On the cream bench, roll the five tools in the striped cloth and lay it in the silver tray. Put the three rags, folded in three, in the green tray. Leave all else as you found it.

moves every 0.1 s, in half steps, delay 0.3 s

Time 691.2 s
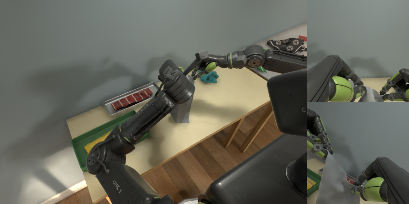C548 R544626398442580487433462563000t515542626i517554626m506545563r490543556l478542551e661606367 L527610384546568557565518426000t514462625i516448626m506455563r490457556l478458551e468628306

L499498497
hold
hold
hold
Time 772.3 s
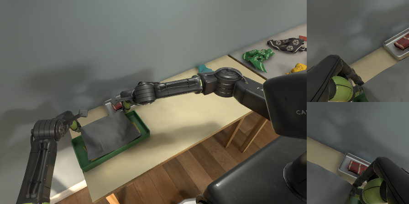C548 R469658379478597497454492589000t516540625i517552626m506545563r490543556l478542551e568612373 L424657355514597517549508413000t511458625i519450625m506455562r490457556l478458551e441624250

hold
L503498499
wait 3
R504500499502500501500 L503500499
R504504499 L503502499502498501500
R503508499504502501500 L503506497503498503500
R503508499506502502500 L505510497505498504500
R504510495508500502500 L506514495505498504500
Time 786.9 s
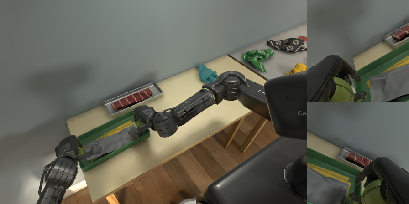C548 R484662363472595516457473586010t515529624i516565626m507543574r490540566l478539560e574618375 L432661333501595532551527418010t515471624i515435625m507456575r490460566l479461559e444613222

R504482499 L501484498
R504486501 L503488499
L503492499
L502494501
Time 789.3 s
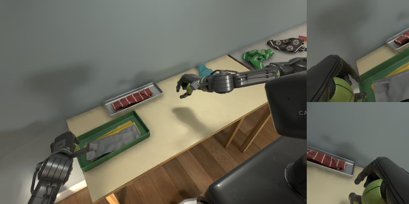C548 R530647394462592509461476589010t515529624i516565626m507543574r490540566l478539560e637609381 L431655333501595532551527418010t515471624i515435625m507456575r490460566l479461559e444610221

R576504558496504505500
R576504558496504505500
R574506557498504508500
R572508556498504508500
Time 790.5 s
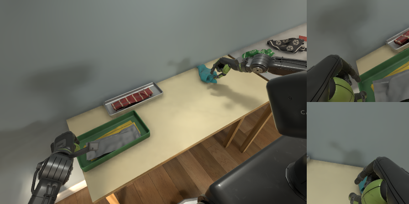C548 R579653435450587506472478594010t515529624i516565626m507543574r490540566l478539560e668602361 L431655333501595532551527418010t515471624i515435625m507456575r490460566l479461559e444610221

R548522555500502506500
R544536554498500506500
R541546557498500506500
R535554555
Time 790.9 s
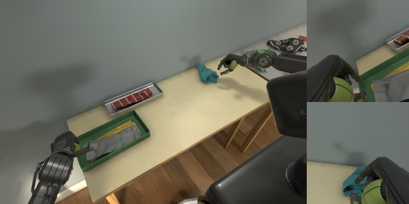C548 R592656447447585505475479595010t515529624i516565626m507543574r490540566l478539560e667602363 L431655333501595532551527418010t515471624i515435625m507456575r490460566l479461559e444610221

R529554549501502503500
R523546541501502503500
R518534529501502503500
R513522519e469536511
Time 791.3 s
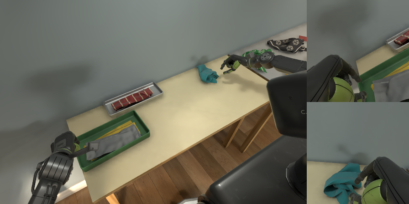C548 R601667460445583504477480595010t515529624i516565626m507543574r490540566l478539560e660611368 L431655333501595532551527418010t515471624i515435625m507456575r490460566l479461559e444610221

R507510511
R504502501500500500500
R501496498
hold
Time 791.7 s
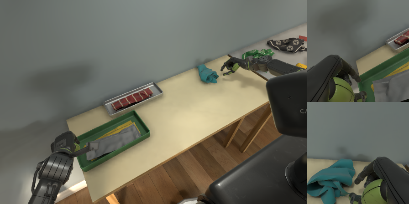C548 R605675467443582504478480595010t515529624i516565626m507543574r490540566l478539560e651620371 L431655333501595532551527418010t515471624i515435625m507456575r490460566l479461559e444610221

hold
hold
R498496499
hold
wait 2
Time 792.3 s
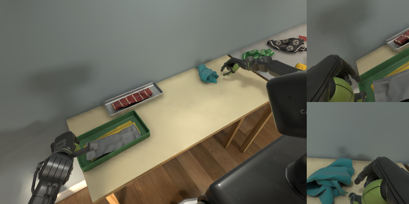C548 R605676467443582504478480595010t515529624i516565626m507543574r490540566l478539560e650621372 L431655333501595532551527418010t515471624i515435625m507456575r490460566l479461559e444610221

R499500497
R497502497
R494506498
R492508498
R490510497
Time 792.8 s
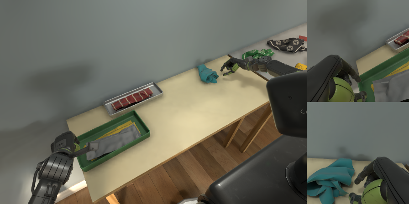C548 R604676467443582504478480595010t515529624i516565626m507543574r490540566l478539560e650621372 L431655333501595532551527418010t515471624i515435625m507456575r490460566l479461559e444610221

R491510495
R489512494
R488510492
R486508491
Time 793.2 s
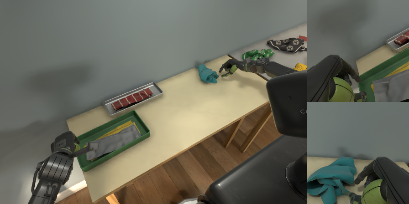C548 R603679467443582504478480595010t515529624i516565626m507543574r490540566l478539560e649622372 L431655333501595532551527418010t515471624i515435625m507456575r490460566l479461559e444610221

R488508492
R488506492
R490502493
R494502492
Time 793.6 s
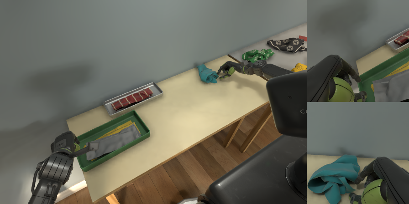C548 R600681466443582504478480595010t515529624i516565626m507543574r490540566l478539560e649624372 L431655333501595532551527418010t515471624i515435625m507456575r490460566l479461559e444610221

R495500494
R497498497
hold
hold
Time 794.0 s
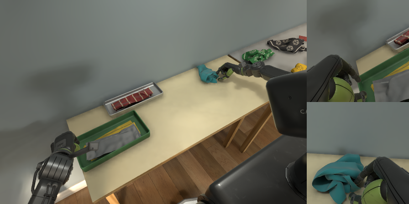C548 R598683465443582504478480595010t515529624i516565626m507543574r490540566l478539560e649624371 L431655333501595532551527418010t515471624i515435625m507456575r490460566l479461559e444610221

hold
Rt500504500i500494500
R502498501
Rt500504500i501494500
R499496502t500503500i501494500
Rt500503500i501494500
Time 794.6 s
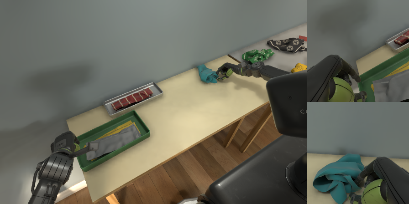C548 R597683464443582504478480595010t515529624i516564626m507543574r490540566l478539560e649624371 L431655333501595532551527418010t515471624i515435625m507456575r490460566l479461559e444610221

Rt499503500i500494499
Rt500504500i501494499
Rt500504500i501495499
Rt500504500
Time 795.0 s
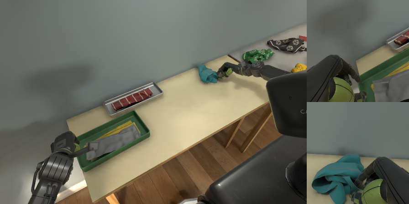C548 R597682465443582504478480595000t515535624i516556626m507543574r490540566l478539560e648624371 L431655333501595532551527418010t515471624i515435625m507456575r490460566l479461559e444610221

Rt500505500i500495499
Rt500506500
Rt500508499
hold
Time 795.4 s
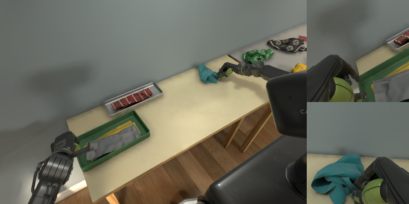C548 R597683465443582504478480595000t515537625i517552626m507543574r490540566l478539560e648624371 L431655333501595532551527418010t515471624i515435625m507456575r490460566l479461559e444610221

Rt501512496i502491497m500500498r500500498l501500498
Rt501515495i502487496m500500497r500500497
Rm500500497l501500497
Rm500500497r500500497
Rm500500497r500500497l501500498
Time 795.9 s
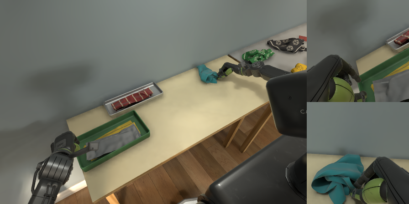C548 R598683465443582504478480595000t515538626i517551625m507544574r490540566l478539559e648624371 L431655333501595532551527418010t515471624i515435625m507456575r490460566l479461559e444610221

R504494495m500500497l501500498
R505488491m500500497r500500497l500500498
R508484488m500500497l500500498
R509478484m500500497r500501497l500500498
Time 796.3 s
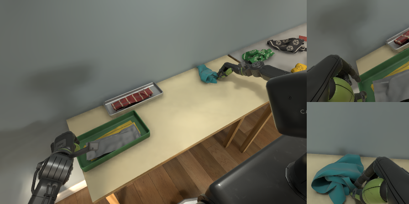C548 R598683465443582504478480595000t515538625i517552626m507544570r490540562l479539556e648624371 L431655333501595532551527418010t515471624i515435625m507456575r490460566l479461559e444610221

R510474480m500500497r500501497l500501498
R511468478501500498500l500501498
R509466478m500501498r500501498
R507466479l500501499
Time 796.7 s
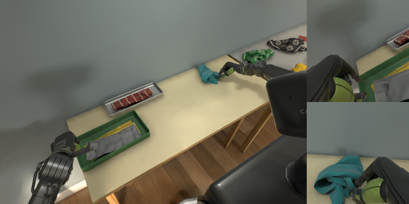C548 R599680463443582504478480595000t515538625i517552626m507544566r490540560l479540554e653622370 L431655333501595532551527418010t515471624i515435625m507456575r490460566l479461559e444610221

R503468478501498498500m500501499r500501499
R501466477r500502499
R497464476501496498500
R494466473501494496500
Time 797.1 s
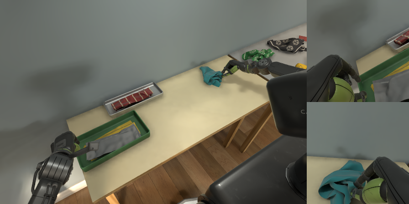C548 R601673459444583505478479595000t515538625i517552626m507545563r490541557l478541552e660616367 L431655333501595532551527418010t515471624i515435625m507456575r490460566l479461559e444610221

R489466474501496496500
R489468474501496496500
R488470477501494496500
R488474479501496496500
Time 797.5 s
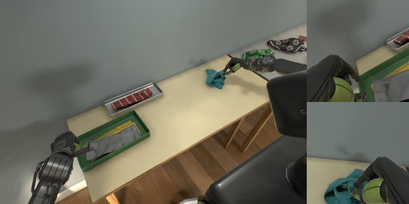C548 R601667454445583504475479595000t515538625i517552626m507545563r490543556l478541551e664610364 L431655333501595532551527418010t515471624i515435625m507456575r490460566l479461559e444610221

R490480484501498496500
R493486489501496498500
R495490494
hold
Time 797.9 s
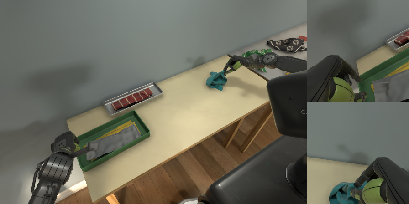C548 R598661449447585503471479593000t515538625i517552626m507545563r490543556l478541551e667606362 L431655333501595532551527418010t515471624i515435625m507456575r490460566l479461559e444610221

hold
hold
hold
hold
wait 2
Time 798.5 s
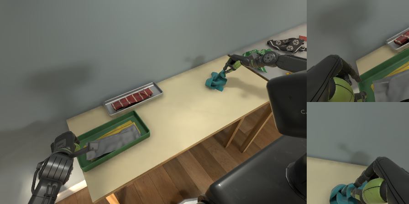C548 R597659448448586503470479593000t515538625i517552626m507545563r490543556l478541551e668606361 L431655333501595532551527418010t515471624i515435625m507456575r490460566l479461559e444610221

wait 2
R501496498 Lt500501500i500499500
R501490496 L503498499t500505500i500495500
R500484494503500499500 L506496500501498498500
R498476493 L512494502501498496500i500497500
R497470491500498500500 L513492504502498494500
R495460488500496500500 L517490505502498492500
R492456485 L522490505503498490500
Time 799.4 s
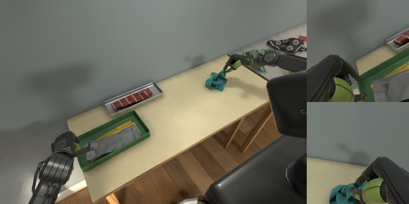C548 R597658447448586503470479593000t515538625i517552626m507545563r490543556l478541551e668605361 L432655333501595532551527418014t515474624i515433625m507456575r490460566l479461559e444610221

R491450482502496501500 L525490508501500490500
R488444479 L527488508502500488500
R486444477500496500500 L529488509502500488500
R484446476500494500500 L529490509504500487500
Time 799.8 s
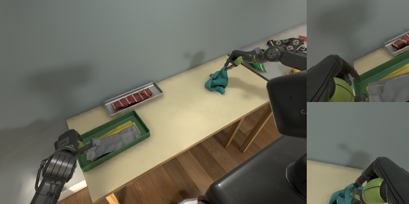C548 R596650445449586503468478592000t515538625i517552626m507545563r490543556l478541551e670603359 L436653334506594534554525420017t515476624i515431625m507456575r490460566l479461559e444611222

R482448478 L528492511504500487500
R482450478500496500500 L530492512502502488500
R481452475500496500500 L530494512502502488500
R479456474500496500500 L530496512502504486500
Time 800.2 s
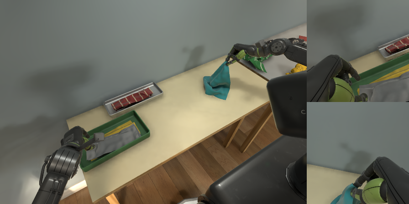C548 R593638441448586501465477591000t515538625i517552626m507545563r490543556l478541551e672601357 L442651337515592535556521420017t515476624i515431625m507456575r490460566l479461559e443613223

R479458474500494500500 L530498512502504486500
R477458474499494502500 L529498513504504487500
R473458473499496502500 L531498514504506487500
R470458470499496502500 L530500512504508487500
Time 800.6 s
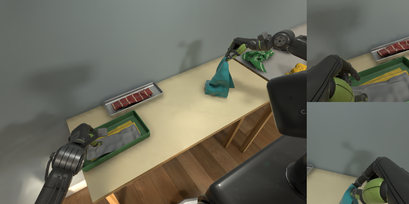C548 R588628436448586500462477590000t515538625i517552626m507545563r490543556l478541551e672599357 L449650340525590536557517419017t515476624i515431625m507456575r490460566l479461559e443616226

R466460468499496502500 L531500514504510487500
R464460468499496502500e493490510 L531500514505510485500e500510508
R462462467497494501500 L531498514505512485500
R463464465499494502500 L531498514502512486500
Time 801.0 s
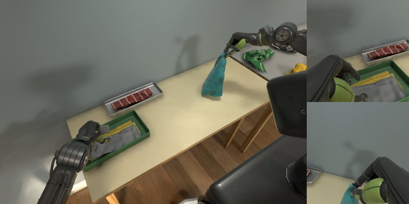C548 R583620431448585498460477589000t515538625i517551626m507545563r490543556l478541551e672599357 L455650343534586537555514418017t515476624i515431625m507456575r490460566l479461559e443619229

R461470465499496502500 L531500514502512486500
R461468465497496501500 L533500517505512485500
R461472465497496501500 L533500517504512487500
R459478464499496504500 L533500515504510489500
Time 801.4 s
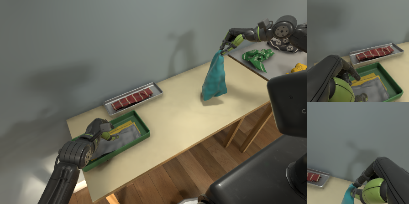C548 R574611423446584495457477587000t515538625i517551626m507545563r490543556l478541551e670597360 L464650347548580536549510413017t515476624i515431625m507456575r490460566l479461559e443622232

R459482464499496502500 L533498515504510487500
R459488464499496502500 L533498517502510488500
R459492464499496502500 L533500517501510490500
R461494465e481494515 L534500517501510490500
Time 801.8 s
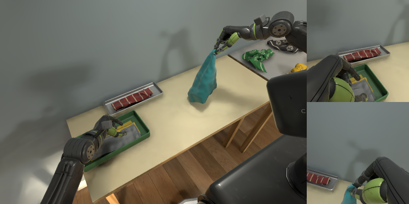C548 R566606416446584493455478586000t515538625i517551626m507545563r490543556l478541551e666597363 L470650350557575533542508410017t515476624i515431625m507456575r490460566l479461559e444627237

R461494465500498500500e481488515 L533500517502510488500
R459494464500496500500e479496519 L533502517501510490500
R457494463e472500523 L534502517501510490500
R457496463499498502500e473498521 L534500517501508490500
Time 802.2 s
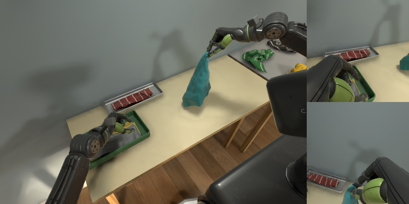C548 R556604408445583491452478585000t515538625i517551626m507545563r490543556l478541551e662596367 L479650354567568529535505406017t515476624i515431625m507456575r490460566l479461559e445631243

R457496463499496502500e471494520 L534502517500508492500
R457496463 L533504517500510492500
R455496463500498500500 L532504518500510492500
R456496461500498500500 L534504517500510492500
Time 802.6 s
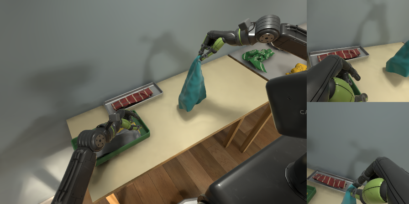C548 R547603401445583489451478584000t515538625i517551626m507545563r490543556l478541551e657595371 L486651358574563525529504404017t515476624i515431625m507456575r490460566l479461559e446636249

R461496465 L531504516500508492500
R465496470500498500500 L527502515500506494500
R470498474 L522500511499506496500
R476498478 L518500508499504496500
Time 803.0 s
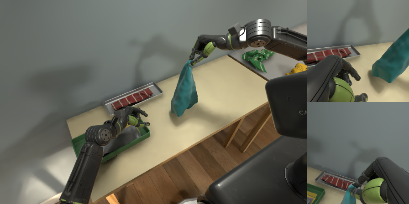C548 R536603392445582488449478583000t515538625i517551626m507545563r490543556l478541551e649594376 L494652363580557518521502402017t515476624i515431625m507456575r490460566l479461559e449640256

R482498484 L515500507499504497500
R487498488 L511500504
hold
L503498499
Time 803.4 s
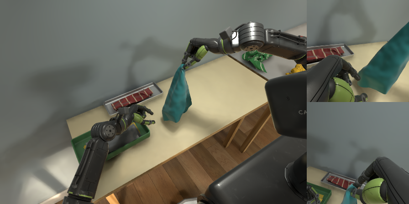C548 R529603387445582487448478583000t515538625i517551626m507545563r490543556l478541551e642593380 L499652366583554514517501401017t515476624i515431625m507456575r490460566l479461559e451643261

hold
hold
hold
hold
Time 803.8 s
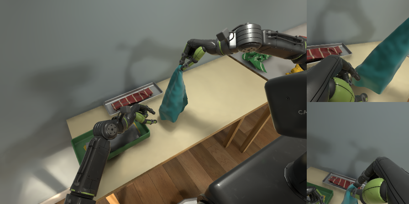C548 R528603385445582487448478583000t515538625i517551626m507545563r490543556l478541551e640593380 L500653366583554513516500401017t515476624i515431625m507456575r490460566l479461559e452643262

L499498497
hold
L499500497
hold
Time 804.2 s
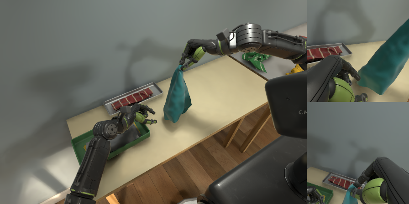C548 R528603385445582487448478583000t515538625i517551626m507545563r490543556l478541551e640593380 L500653366583554513516500401017t515476624i515431625m507456575r490460566l479461559e452643262

hold
hold
hold
hold
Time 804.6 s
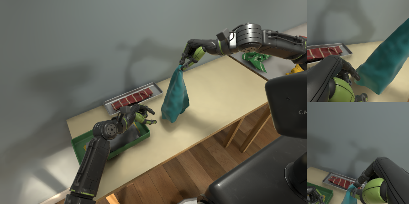C548 R528603385445582487448478583000t515538625i517551626m507545563r490543556l478541551e640593380 L500653366583554513516500401017t515476624i515431625m507456575r490460566l479461559e452643262

hold
hold
hold
hold
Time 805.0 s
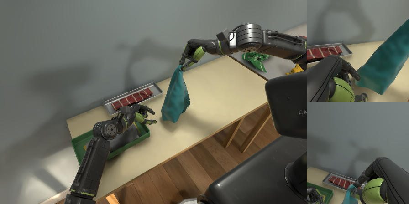C548 R528603385445582487448478583000t515538625i517551626m507545563r490543556l478541551e640593380 L500653366583554513516500401017t515476624i515431625m507456575r490460566l479461559e452643262

hold
hold
hold
hold
